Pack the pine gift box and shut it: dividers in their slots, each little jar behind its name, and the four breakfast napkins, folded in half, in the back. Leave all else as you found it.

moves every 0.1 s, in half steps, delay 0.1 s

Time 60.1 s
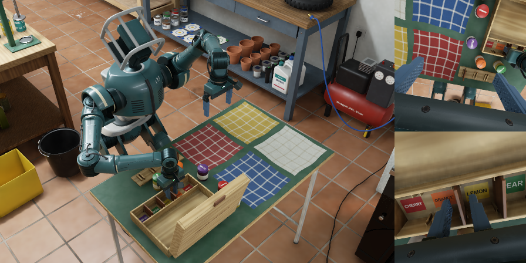C541 R479824522500600500429500430028e404772515 L525742561500600500428500431110e513706633

R500458500
R502444504
R500436511
R501446534
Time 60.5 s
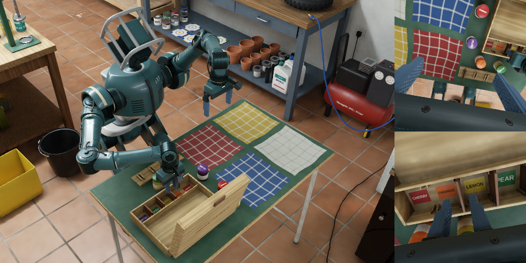C541 R479814523500600500429500430028e404769515 L525742561500600500428500431110e513706633

R500464558501500501500
R499484571
R499494576
R498500578
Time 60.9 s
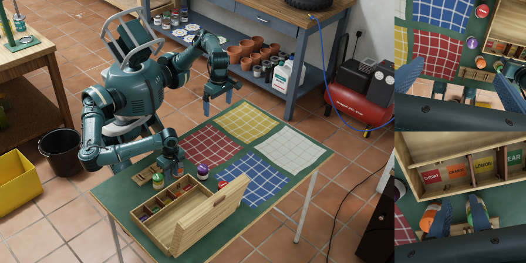C541 R479808534500600500429500430028e406765515 L525742561500600500428500431110e513706633

R499500579
R499500579
R499500579
R499500579
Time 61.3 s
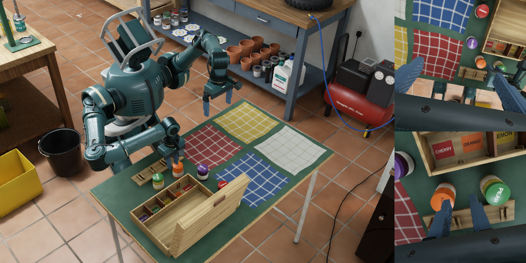C541 R479808551500600499429500430028e412766516 L525742561500600500428500431110e513706633

R499500576
R499498576
R499498576
R499500579
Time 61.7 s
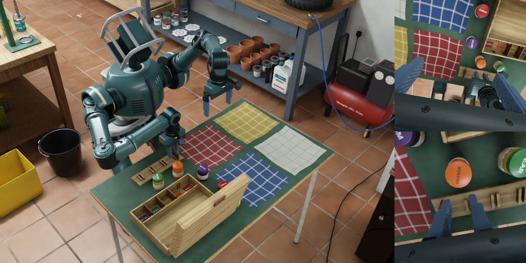C541 R479808567500600499429500430028e420765519 L525742561500600500428500431110e513706633

R499504576501500501500
R499514571
R499528559e537504519
R498540537e520514511
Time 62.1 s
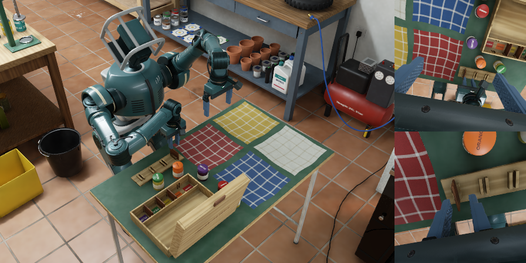C541 R479810582500600500429499430028e431766523 L525742561500600500428500431110e513706633

R500542514 Le501498501
R500532503
R500522500
hold
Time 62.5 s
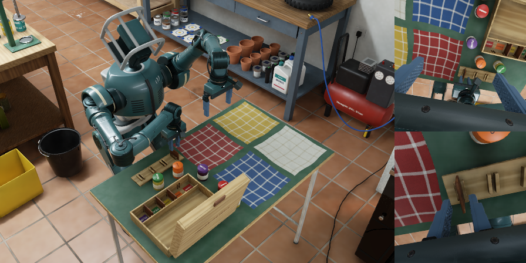C541 R478817586500600500429500430028e434768525 L525742561500600500428500431110e513706633

hold
hold
R500502500500500500492
R500506500
R500510500
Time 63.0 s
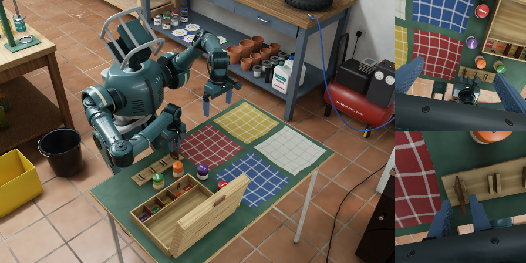C541 R478818586500600500429500430024e433769525 L525742561500600500428500431110e513707633

R500514500
R499520499
R499524499
R500522500
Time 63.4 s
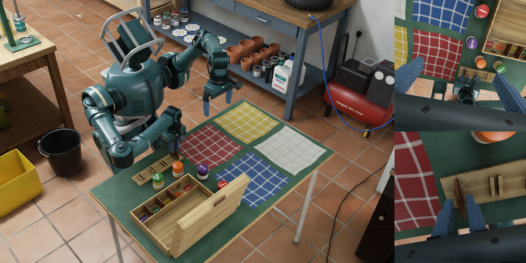C541 R478822585500600500429500430020e433771525 L525742561500600500428500431110e513707633

R500518500
R500514500
R500508500
R500504500
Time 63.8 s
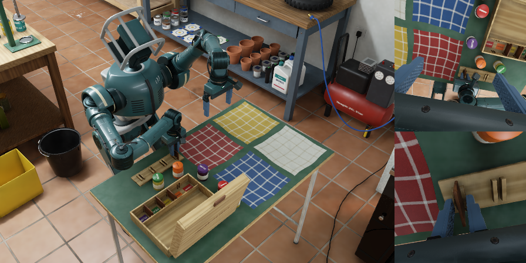C541 R478825585500600500429500430020e433773525 L525742561500600500428500431110e513707633

hold
R500500500499500499480
hold
R500500500500500500500
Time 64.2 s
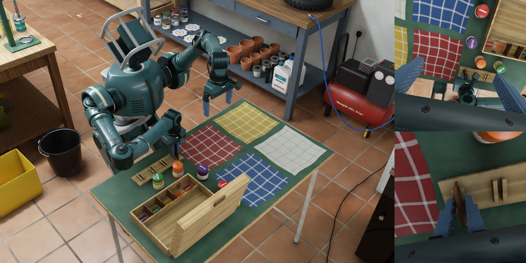C541 R478826585500600500429500430013e433773525 L525742561500600500428500431110e513707633

hold
hold
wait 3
R500494500
R500486500
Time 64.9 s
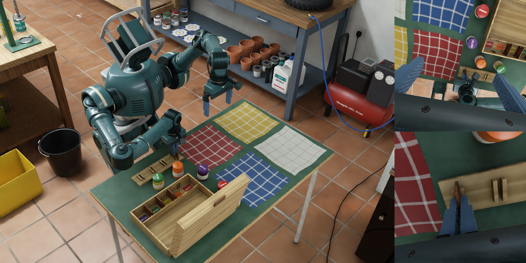C541 R478826585500600500429500430004e433773525 L525742561500600500428500431110e513707633

R500474500
R500464500
R501450501
R501440501
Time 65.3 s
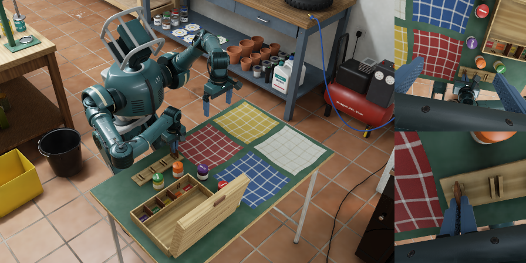C541 R478821585500600500429500430004e433771525 L525742561500600500428500431110e513707633

R503436494
R502440486
R506454467
R511470450
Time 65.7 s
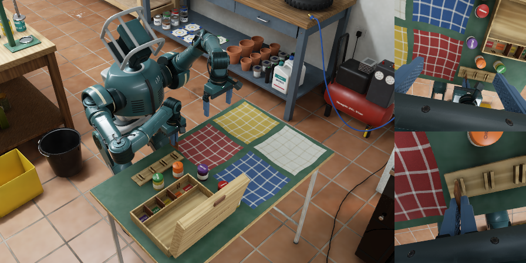C541 R479808584500600500429500430004e433764525 L525742561500600500428500431110e513707633

R514486439
R515496435
R515502432
R515502435
